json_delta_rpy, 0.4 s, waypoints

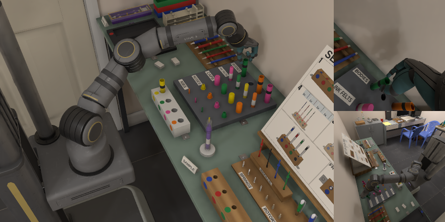R 669 70 71, 0 0 -100, 100 1 0, 15, tips 13 21 104, 12 59 106, 6 37 62. Base. Camera 57 -767 872, 24 65 -72, 92 -38 -4

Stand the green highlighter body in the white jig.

{"arm": {"position": {"x": -0.3, "y": 0.0, "z": -9.3}, "rotation": {"roll": 0.1, "pitch": -0.3, "yaw": -0.8}, "thumb": {"thumb_x": 0.2, "thumb_y": -0.2, "thumb_z": 0.0}, "index": {"index_x": 0.9, "index_y": 0.0, "index_z": 0.0}, "middle": {"middle_x": -0.1, "middle_y": 0.2, "middle_z": -0.3}}, "base": {"forward": -0.2, "left": -0.4, "turn_left": -0.1}}
